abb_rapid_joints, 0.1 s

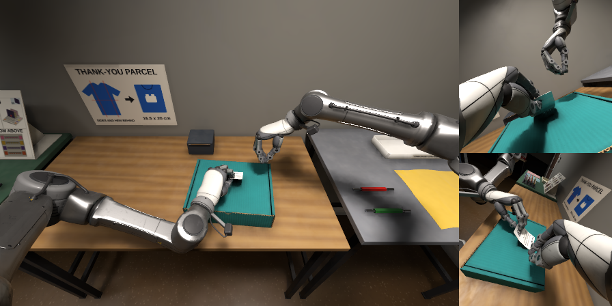R joints 69 57 -65 103 107 -55 -20, 618 -122 982, -16 7 -98, 26 97 3, 0, tips 18 46 134, 25 57 135, 6 55 134, -11 55 131. L joints 57 41 -102 117 -42 -79 124, 568 -2 937, 67 -36 -65, -67 9 -74, 0, tips 18 -46 133, 24 -58 134, 7 -57 135, -11 -46 60. Torso joints 738. Base. Head 0 42. Camera 140 -1 1443, 74 0 -67, 0 -100 0
T_ROB_R: MoveAbsJ [68.7,57.4,-64.8,103.4,107.4,-55.1,-20.1], vmax, fine, tool0;
T_ROB_R: g_MoveTo 0.0;
T_ROB_R: Set_thumb [17.9,46.3,133.7];
T_ROB_R: Set_index [25.4,57.0,135.4];
T_ROB_R: Set_middle [6.0,55.1,134.2];
T_ROB_R: Set_ring [-11.2,55.1,131.3];
T_ROB_L: MoveAbsJ [57.2,40.9,-101.6,116.9,-41.5,-78.8,123.8], vmax, fine, tool0;
T_ROB_L: g_MoveTo 0.0;
T_ROB_L: Set_thumb [17.9,-45.8,132.9];
T_ROB_L: Set_index [24.3,-58.1,134.2];
T_ROB_L: Set_middle [6.5,-56.9,134.6];
T_ROB_L: Set_ring [-10.8,-46.3,60.0];
Set_torso [737.8];
Set_base [0.0,0.0,0.0];
Set_head [-0.1,42.0];

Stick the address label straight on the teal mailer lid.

T_ROB_R: Set_thumb [18.3,48.4,132.3];
T_ROB_R: Set_index [24.9,54.8,134.6];
T_ROB_R: Set_ring [-11.2,55.8,131.2];
T_ROB_L: MoveAbsJ [56.6,40.6,-101.8,116.5,-42.3,-79.0,123.9], vmax, fine, tool0;
T_ROB_L: Set_thumb [11.9,-58.7,127.7];
T_ROB_L: Set_index [23.6,-49.7,130.5];
T_ROB_L: Set_middle [6.0,-50.6,131.3];
T_ROB_L: Set_ring [-10.8,-45.4,60.6];
Set_base [0.1,0.0,0.0];
